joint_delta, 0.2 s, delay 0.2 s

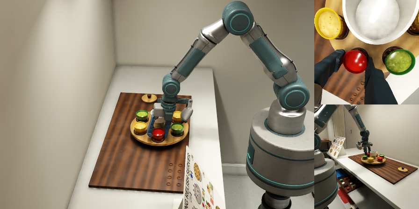R joints -7 33 113 3 28 -99, 556 66 944, 11 3 -99, -97 -22 -12, 56. Torso joints 230. Base. Camera 414 1546 2026, 10 -84 -53, -99 -11 0

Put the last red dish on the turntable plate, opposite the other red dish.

R501501503503491497490 B500500500
